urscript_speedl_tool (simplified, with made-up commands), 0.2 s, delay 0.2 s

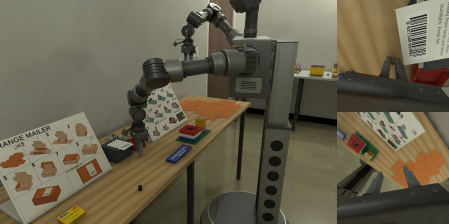R 123 234 1649, 0 100 0, -39 0 92, 55. L -162 601 1155, 0 100 0, -55 0 84, 14. Base. Camera 633, -1 32 95, 100 3 0

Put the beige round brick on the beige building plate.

right: speedl(in_tool([0.000, 0.000, 0.000, 0.00, 0.00, 0.00]), a=5)
right: rq_move(127)
left: speedl(in_tool([-0.189, 0.027, -0.082, -0.01, -0.04, 0.09]), a=5)
left: rq_move(255)
set_base([0.000, 0.000, 0.00])
